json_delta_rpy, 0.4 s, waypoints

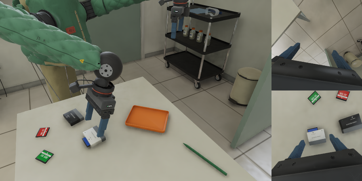R 743 -597 56, -17 -33 -93, -88 47 0, 84. L 851 -30 214, 0 0 -100, 0 100 0, 110. Camera 1071 -914 498, -38 72 -58, 90 44 -3

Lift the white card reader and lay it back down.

{"right": {"position": {"x": 2.2, "y": -0.8, "z": -36.7}, "rotation": {"roll": 0.1, "pitch": 0.0, "yaw": 0.5}}, "left": {"position": {"x": 0.1, "y": -0.2, "z": -0.1}, "rotation": {"roll": -0.1, "pitch": 0.0, "yaw": 0.0}}}
